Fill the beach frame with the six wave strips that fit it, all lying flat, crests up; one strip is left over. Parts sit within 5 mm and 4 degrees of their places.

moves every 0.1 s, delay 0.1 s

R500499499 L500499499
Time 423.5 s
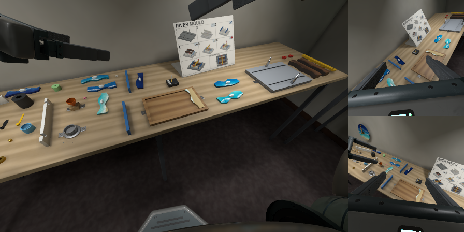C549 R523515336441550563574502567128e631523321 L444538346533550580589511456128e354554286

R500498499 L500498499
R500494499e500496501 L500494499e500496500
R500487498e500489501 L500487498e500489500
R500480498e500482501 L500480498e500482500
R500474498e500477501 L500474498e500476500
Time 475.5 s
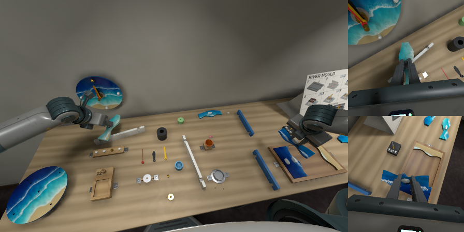C549 R653644334545587518537500407028e667549259 L420639360510588547598500478012e350582271

R532539476500514499500
R519540486
R510535492
R504525496
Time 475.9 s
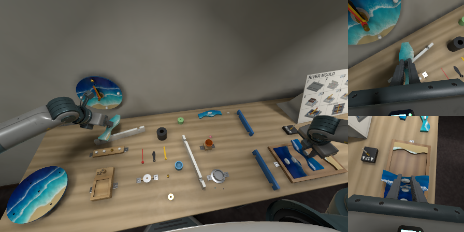C549 R666656326549587508517500401028e667550258 L420639360510588547598500478012e350582271

R500516497
hold
R499502499
hold
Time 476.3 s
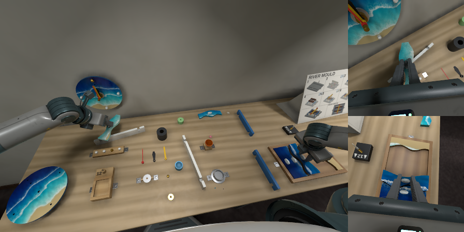C549 R667663325549587508516500401028e666552261 L420639359510588547598500478012e350582271

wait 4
R499498499
hold
hold
R498499498
R498501498
R498504497
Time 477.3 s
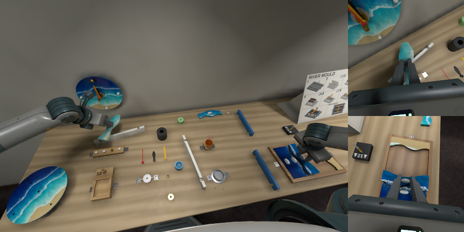C549 R667663325549587508517500401028e666552261 L420639360510588547598500478012e350582271

R497506498501500501500
R497507498
R497507498
R498505498500500500500
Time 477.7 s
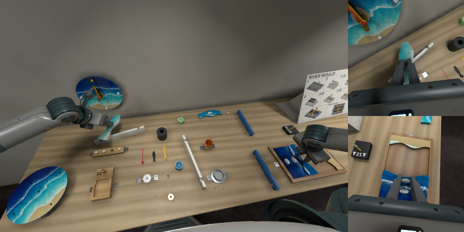C549 R666665324548587508516500401028e666552261 L420639359510588547598500478012e350582271

hold
R499501499
hold
hold
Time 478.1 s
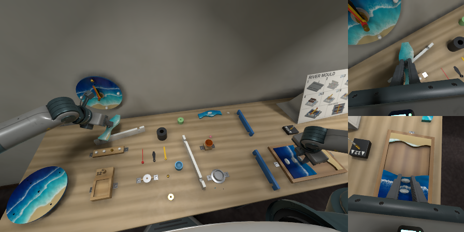C549 R666667324548587508517500401028e666553262 L420639360510588547598500478012e350582271

R499500499500500500510
hold
hold
hold
R500497499
